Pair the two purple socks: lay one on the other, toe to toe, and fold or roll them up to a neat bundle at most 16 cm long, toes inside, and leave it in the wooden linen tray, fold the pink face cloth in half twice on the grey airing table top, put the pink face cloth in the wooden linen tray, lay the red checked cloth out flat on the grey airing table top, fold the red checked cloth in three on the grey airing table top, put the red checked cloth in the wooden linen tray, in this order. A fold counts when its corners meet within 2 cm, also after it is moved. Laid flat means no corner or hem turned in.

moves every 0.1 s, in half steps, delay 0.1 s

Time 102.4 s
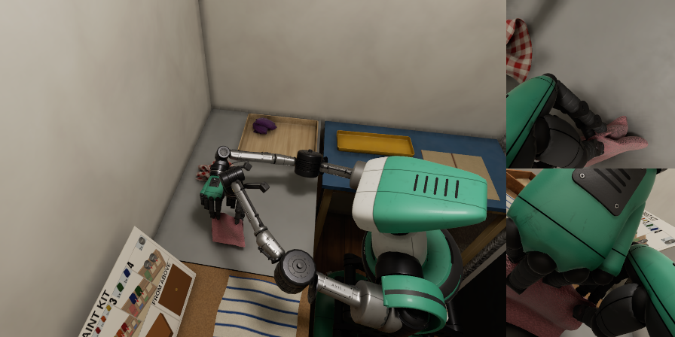C547 R464735420491588454484453413003t518532625i525552626m506548626r490543556l478542551e550719469 L484736416491588454484453413003t511470625i524453625m507452624r490457556l478458551e524696348

R493464460496500502500 L495466460496498500500
R492464448494500502500 L494466450492498501500
R490472445490500503500 L492472446490500501500
R490482443488500503500 L490480443488500503500e498482466
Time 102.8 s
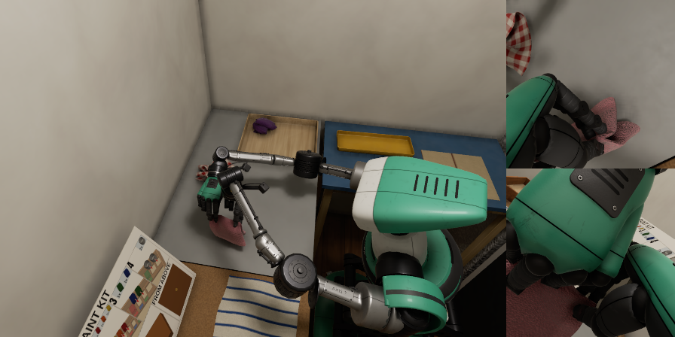C547 R462728412491587452484451414003t518532625i525552626m506549626r490543556l478542551e548717465 L483731408491587451485451414003t511470625i524453625m507452624r490457556l478458551e523693344

R490494443486500501500 L490490443486500503500e498486468
R490498445486500503500i493481491 L490496445486500501500e498494472
R490502451486502503500 L492502450486500501500e498496476
R493502460490500503500 L493504460488500503500
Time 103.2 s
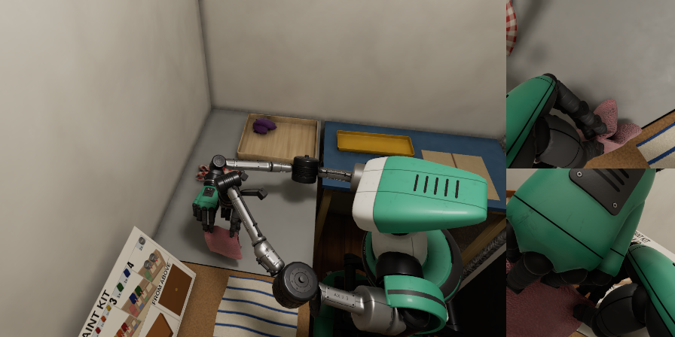C547 R460726399489582444485443419003t518532625i525552626m506549626r490543556l478542551e545718459 L481728396490582444485443419002t511470625i524453624m507452624r490457556l478458551e523691337

R496502476494500502500 L496502476
R499500490 L499500490496500500500
R500500498498500500500
hold
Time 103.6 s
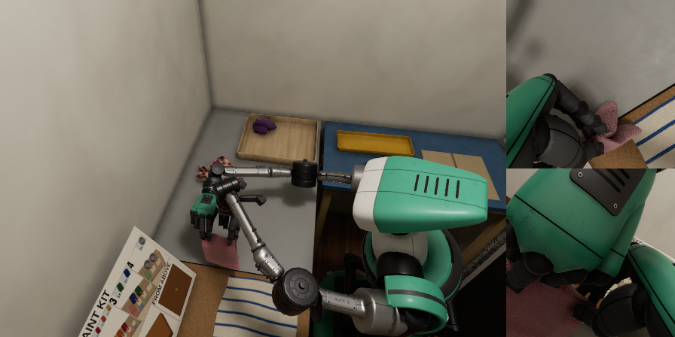C547 R459726393488579440486439422003t518532625i526552626m506549626r490543556l478542551e545720456 L479728390489579439486438423002t511470625i524454624m507452624r490457556l478458551e523691333

hold
hold
hold
hold
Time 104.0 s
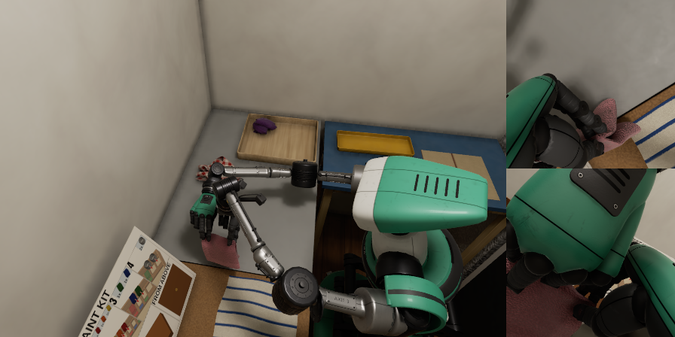C547 R459726393489579440486438422003t518532625i526552626m506549626r490543556l478542551e545720455 L479728390489578439486438423002t511470625i524454624m507452624r490457556l478458551e523691334

R503514510 L505514510502500500500
R506526522 L506526522
R509524537 L507524536
R512514549 L510514549
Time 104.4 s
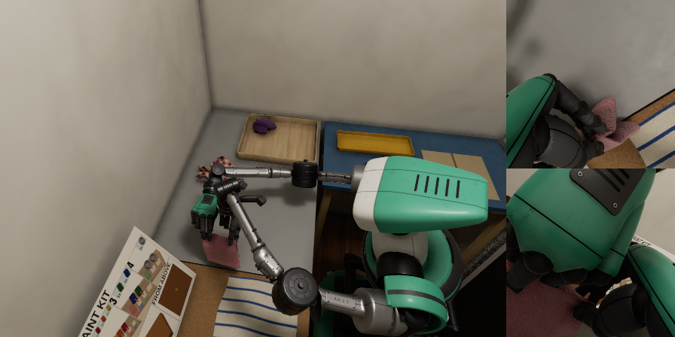C547 R459729395488579440486439422003t518532625i526552626m506549626r490543556l478542551e545722457 L480731392489579440486439422002t511470625i524454624m507452624r490457556l478458551e522692334

R512508557 L514508557
R514506557e515504535 L514506559
R512504557 L512504557
R512504557 L510504557
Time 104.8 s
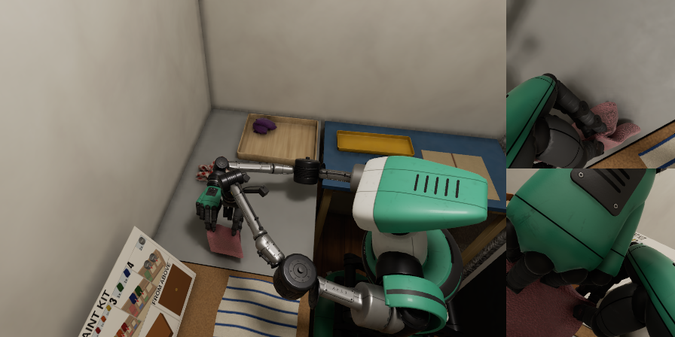C547 R462732407488579440486438423003t518532625i526552626m506549626r490543556l478542551e548724464 L482734404489579440486439422002t511470625i524454624m507452624r490457556l478458551e524693345

R512504557 L510504557
R512506557 L512506557
R510504551 L512504551
R509504539 L509502541
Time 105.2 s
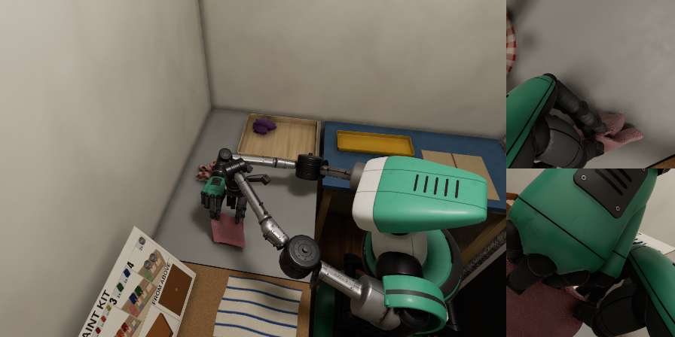C547 R464733420488579440486438423003t518532625i526552626m506549626r490543556l478542551e551725470 L485735416490579440486439422002t511470625i524454624m507452624r490457556l478458551e529695360

R506502522 L506500522
hold
hold
hold
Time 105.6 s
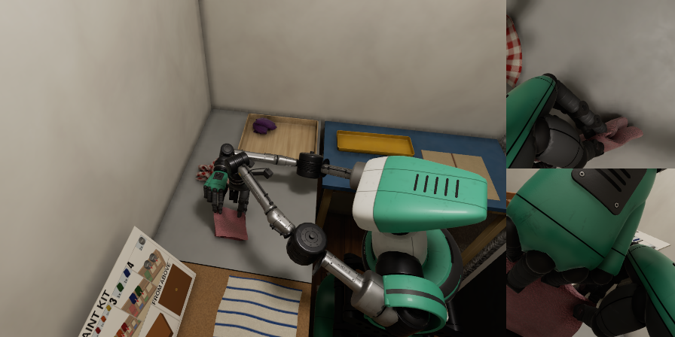C547 R465734425488579439486438423003t518532625i526552626m506549626r490543556l478542551e552725471 L486736422489579440486439422002t511470625i524454624m507452624r490457556l478458551e534695368

hold
hold
R503500518504500500500 L503500518504500500500
R506502534508500499500 L505504536510502499500
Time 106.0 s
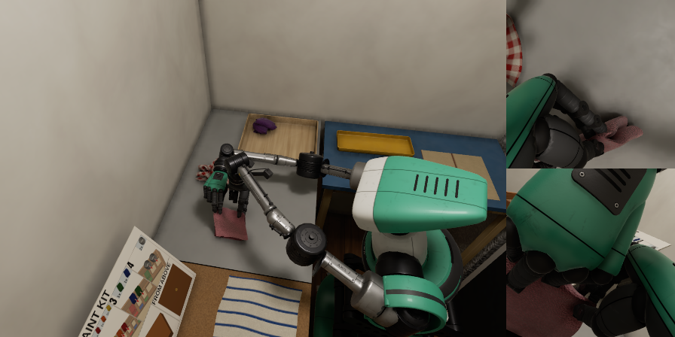C547 R465734425488579440486438422003t518532625i526552626m506549626r490543556l478542551e552725471 L486736422489579440486439422002t511470625i524454624m507452624r490457556l478458551e534695367

R509506543510500497500 L509508541510502499500
R509510539512500497500 L511512537510500499500
R506514534512500499500 L508516531512500501500
R506516526510500499500 L506516524510500499500t508460483
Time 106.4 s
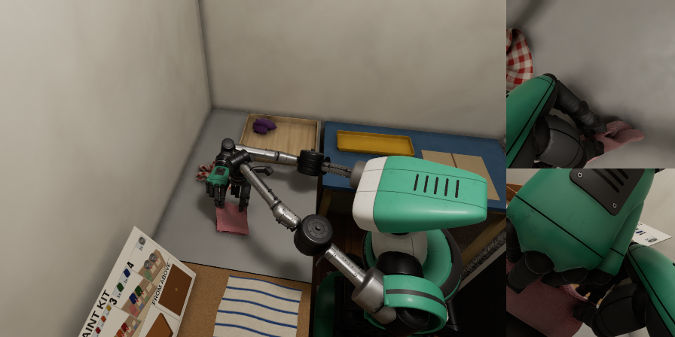C547 R467735434489583445485444418003t518532625i525552626m506549626r490543556l478542551e553723473 L487738430490583446485445418002t511470625i524453625m507452624r490457556l478458551e540696376

R503510514 L503510512506500500500
R502502506502500498500
L500498500m498515491
hold
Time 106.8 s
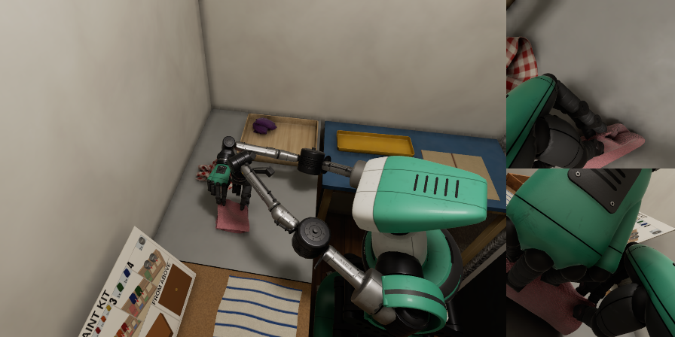C547 R467738438490586449484448416003t518532625i525552626m506549626r490543556l478542551e553722474 L488740433489586450485449415002t511470625i524453625m507451624r490457556l478458551e538698374

R500500498 Lt508460482
hold
R502506504504500500500 L500506506504500498500m499515491
R503520514510500499500 L501520516510500495500
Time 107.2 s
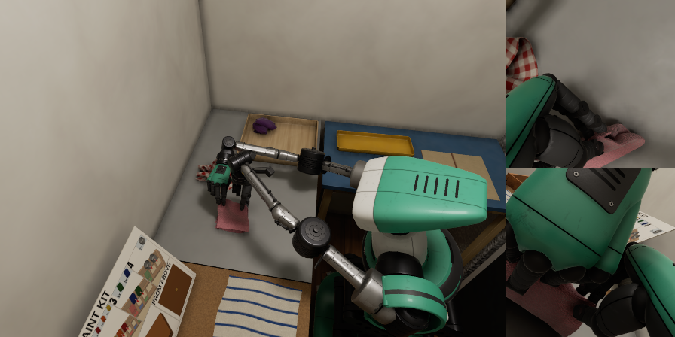C547 R467738437490586449484448416003t518532625i525552626m506549626r490543556l478542551e553722474 L488740433489586450485449415003t511470625i524453625m505451624r490457556l478458551e538697375

R504534522514500499500 L502532524512500495500
R504538522514500499500 L502536524512500497500
R505540520512500497500 L502538522512500497500
R505540516510500497500 L501540518510500497500e491514493
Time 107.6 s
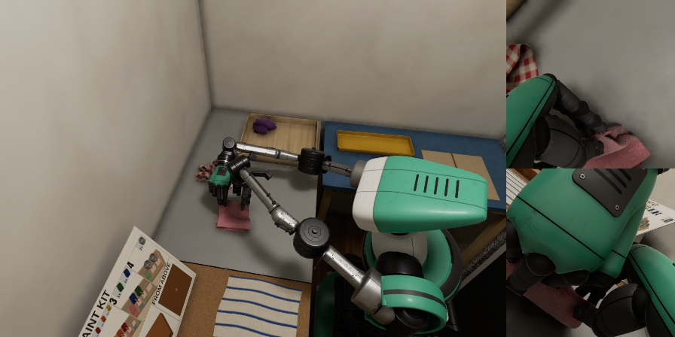C547 R468745441491590457484456412003t518532625i525552626m506548626r490543556l478542551e554723475 L488746438492590457483456412003t511470625i524453625m506451625r490457556l478458551e539701375

R503538514508500499500 L501538516508500497500e493512492
R503532512506500500500t502538483e502504500 L501532512506500500500e491514491
R501522508504500500500 L501522508506500500500
L500506502
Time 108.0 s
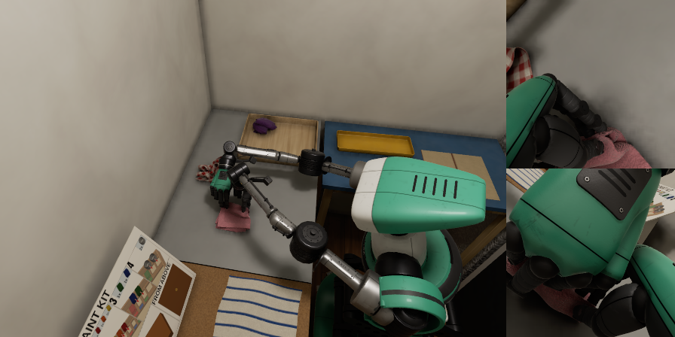C547 R468753445492592462483462409003t518531625i525552626m506548626r490543556l478542551e554725475 L489755442494592462483461409003t511470625i525453625m506451625r490457556l478458551e537704374

R502506498502500500500
hold
hold
R503498510504500498500 L503500510504500500500
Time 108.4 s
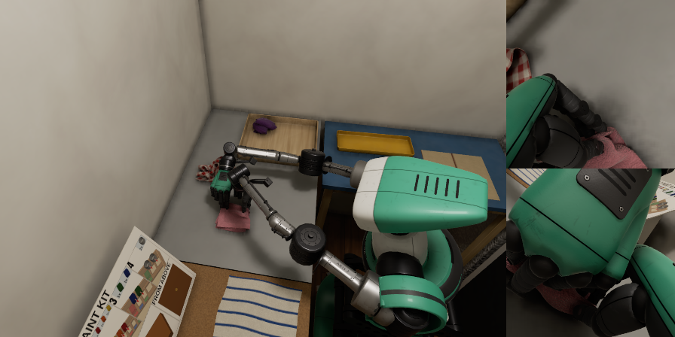C547 R468754445492593463483463409003t518532625i525552626m506548626r490543556l478542551e554725475 L489756442494593463483463409003t511470625i525453625m506451625r490457556l478458551e536705373

R505498520508500497500 L505500518508500499500
R506498528510500497500 L506500524510500499500
R504498528510500497500 L506498524510500499500
R504498524510500497500 L508498522510500497500
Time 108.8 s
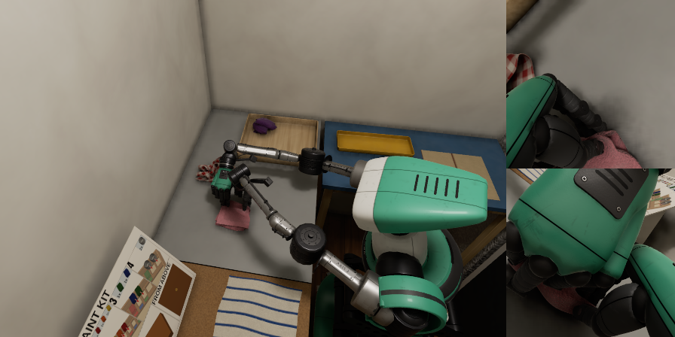C547 R469754449494594468482467407003t518531625i525552626m506548626r490543556l478542551e554723476 L490756445494594468483467407003t511469625i525452625m506451625r490457556l478458551e537705374

R503500520508500499500i493481491 L505500518510498497500
R503498514506500500500 L503500512
hold
hold
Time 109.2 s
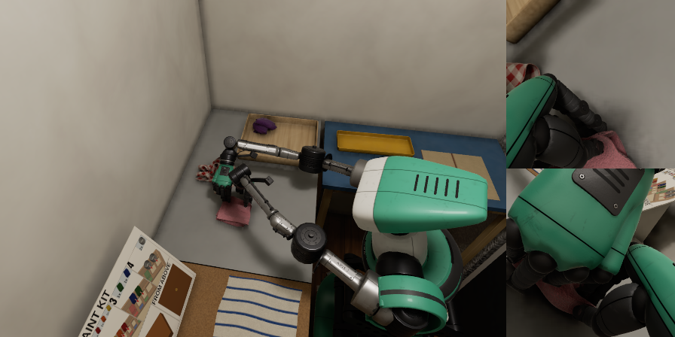C547 R470754453495596473482472406003t518531625i525552626m506548626r490543556l478542551e554721476 L491756449495596473483473405003t511469625i525452625m506451625r490457556l478458551e538706375

hold
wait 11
Ri494482492m498484490 L500498500t508462484i493515493m498515491
R500498500502500500500t500525491i497493497m499496495r499499502l500499501 L498498502502500500500t506474491i498503499m499504496r500501502l500501501
R500496500504500500500t498502498i500512501m500514499r500498506l501499503 L498496502504502500500t504498498i499486501m500485500r500501504l501502505
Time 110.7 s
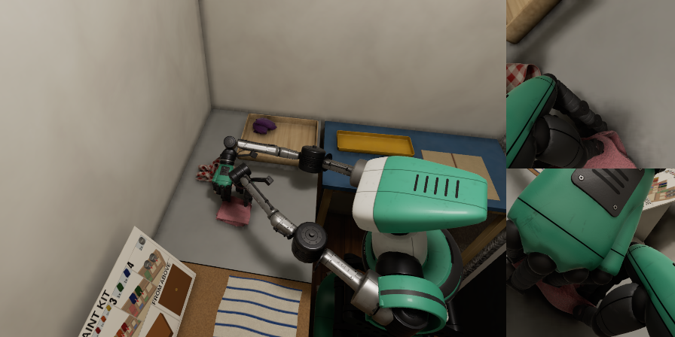C547 R470754454495596473482473405003t518531625i524552626m506548626r490543556l478542551e554721476 L491756449495596473483473405003t511469625i526452625m507450625r490457556l478458551e538706375

R500496498504500500500t497486499i501523499m500527501r500499506l501498505 L500496500t503514500i499473501m500475501r500502508l501502507
R500496498504500500500t497482500i500523499m500522500r500499504l500499504 L500496498504500500500t504519500i499475500m500479500r500501505
Rt498482500i499518498m500519500r500500502 L500496500t502518500i498480498m500483499l500501504
R500496500502500500500t499493500i499507499m500508499r500500502l500500502 L500496500504500500500t501507500i499492499m500493500r500500502l500500502
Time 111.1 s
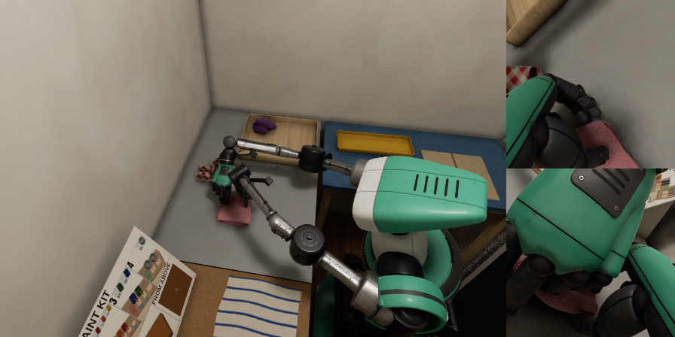C547 R470753454495597476482476405039t515519625i525574626m506572626r490541562l478540556e554721476 L491755450495597476483476405040t515481625i524426626m506427625r490459563l479461558e536706373

R502496500504500498500t500499500i499501500m500503500r500500502 L502496500t500501500i500498499m500497500
R502496498r500500502 L500496498502500498500t500498500m500501500r500500502
R500496498504500500500r500500502l500500502 L500496498504500498500i500501500m500501500
R500496498t500501500 L500496500504500500500
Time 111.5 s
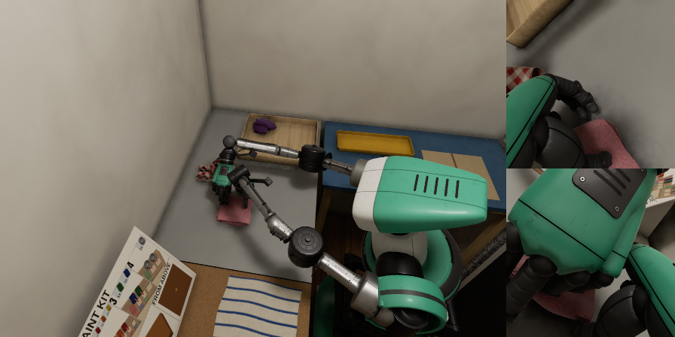C547 R470753453496598478482478404047t515515624i523578625m506577625r490541564l478540558e554720476 L491755450496597478482478404047t515484624i524422625m506422625r490459565l478461559e535706371

R500496498504500500500r500499501
R500496500r500499501 L500496500504500500500
R500494500502500500500l501499501
R500496500504500500500 L502496498504500500500
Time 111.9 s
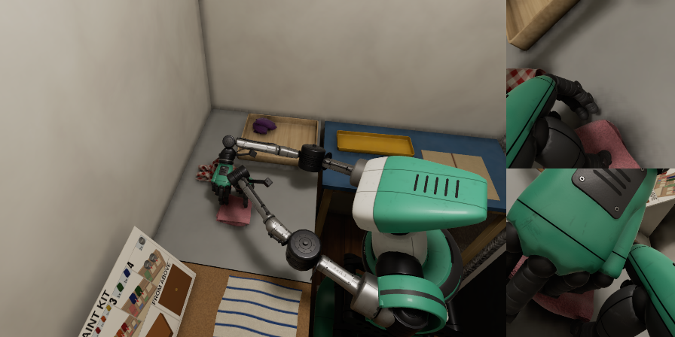C547 R470752454496598481482480404046t515516624i523578625m506577625r490540566l478540559e554719476 L490754450496598481482480404046t515484624i524422625m506423625r490459565l478461559e533706369

R502496498
R502496498504500500500 L500496498502500498500e498492494
R500492500504500500500 L500492500504500498500e497492492
R500470500508500497500 L500470498510500499500
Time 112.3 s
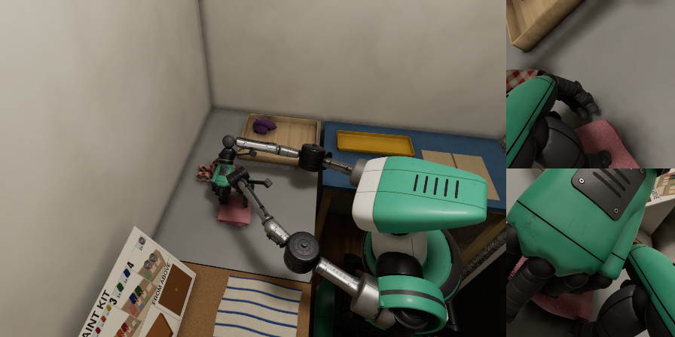C547 R470751453497599483482483403046t515516624i523578625m506577625r490540566l479539560e554719476 L490753450497598483482482403046t515484624i524422625m506423625r490459565l478461559e532705367

R500448498514500497500 L499448490514500497500
R500444494516500497500 L493442464516500497500
R502456496514500497500 L487448437514500497500
R500472498510500497500 L480462413510500497500e466492390
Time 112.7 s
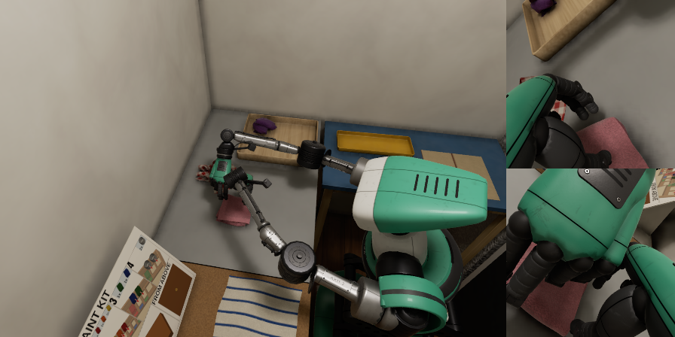C547 R470742453499600493481492402046t515516624i523578625m506577625r490540566l479539560e552713474 L490743445498600493482492402046t515484624i524422625m506423625r490459565l478461559e527703358

R500484498508498499500 L479474403508500497500e472496392
R504490498506500500500 L475480400506498498500e483502399
R510494497506500500500t500501500 L469484400504498498500t500499500i500502500m500501500e492504412
R520498497i500499500m500499500 L457488405502498498500t500496500m500502500e497504432
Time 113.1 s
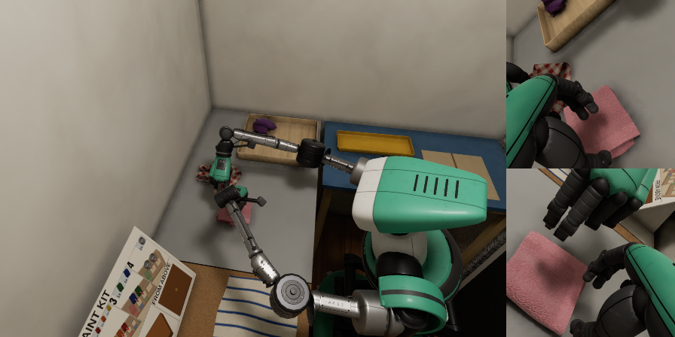C547 R471739453500600498481498402046t515516624i523578625m506577625r490540566l479539560e552710473 L484737425499600499483499401046t515484624i524423625m506423625r490459565l478461559e520702335

R528506494m501500500 L448492413502496498500t500498500m500502500e499506452
R532510496500500498500t500505500i500497500m500498500r500500499l500500499 L443496426500494498500t500497500i500501500m500502500e502504468
R534510496t500502500i500498500r499500500e529514536 L445496434500494500500t500492499i500504500m500505499r500500498l501500498e501500480
R530510494t500504500i500498500m500497500r500500499 L454498445500496500500t500499500i500501500m500501500r500501501l501500500e501500488
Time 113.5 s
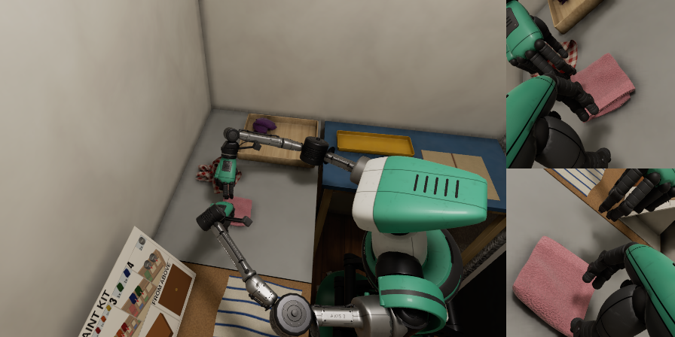C547 R476740452500600500482500402042t515519625i523576625m506576625r490540566l479539560e556714480 L473736407500600500486500401041t516481624i524425625m506425625r490459565l478461559e520703323

R524506494t500499500i501500500m500499500r500500501 L465498458500496500500t500495499i500503500m500503499r500501500l500500499
R514502497 L480500479t499504500i500499500m500498500r500500502l500500501
R504500500m500501500 L494500494
Lm500498501
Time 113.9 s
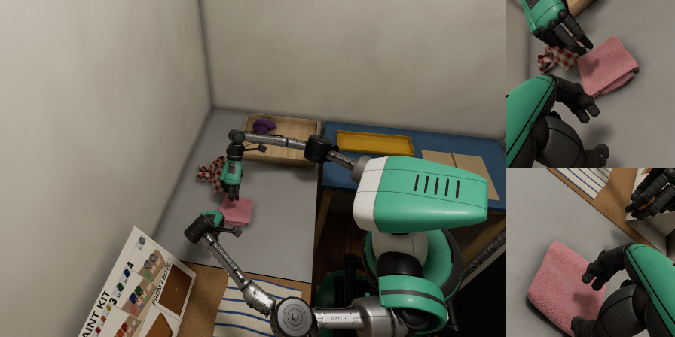C547 R481741451500600500482500402041t515519625i524575625m506574625r490540566l479539559e561716485 L466736400500600500488500401036t515478624i524427625m506427625r490460566l479461559e520703321

Ri499500500 Lt500502501
L500498500500498500500
L490500507500492498500
L481504513500484498500
